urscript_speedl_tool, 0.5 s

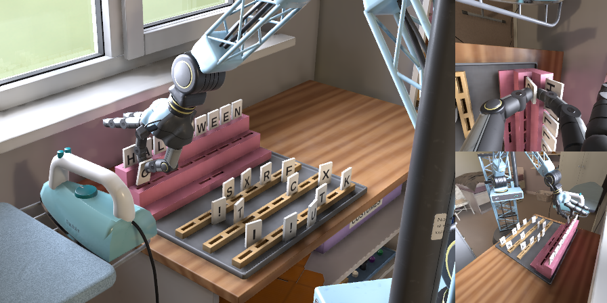R -165 690 1344, -42 87 26, -64 -49 59, 1, tips 0 -8 175, 30 127 155, 0 16 179, -30 127 155. Camera 823, 1 44 90, 100 -2 0

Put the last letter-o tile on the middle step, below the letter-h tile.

speedl(in_tool([-0.005, -0.006, 0.016, 0.04, 0.01, 0.00]), a=5)
rq_move(255)
set_thumb([0.000, 0.000, 0.000])
set_index([0.000, 0.000, 0.000])
set_middle([0.000, 0.000, 0.000])
set_ring([0.000, 0.000, 0.000])
